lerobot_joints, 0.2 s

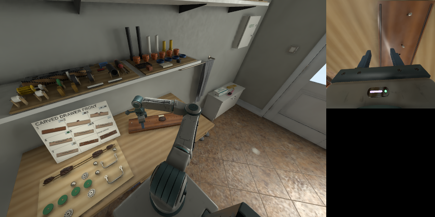R joints 71 88 91 109 -87 91 -27, 517 -163 88, -1 0 -100, 91 -42 -1, 54. Torso joints 583. Base. Camera -14 94 761, 55 -50 -67, -67 -74 0
{"j1.pos": 71.1, "j2.pos": 87.9, "j3.pos": 91.2, "j4.pos": 108.9, "j5.pos": -87.4, "j6.pos": 90.7, "j7.pos": -27.3, "grip.pos": 49, "t1.pos": 582.6, "forward.pos": 0.0, "left.pos": 0.0, "turn_left.pos": 0.0}

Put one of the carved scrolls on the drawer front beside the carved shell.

{"j1.pos": 64.4, "j2.pos": 89.2, "j3.pos": 90.8, "j4.pos": 111.1, "j5.pos": -88.8, "j6.pos": 90.7, "j7.pos": -20.4, "grip.pos": 49, "t1.pos": 591.5, "forward.pos": 0.0, "left.pos": 0.0, "turn_left.pos": 0.0}
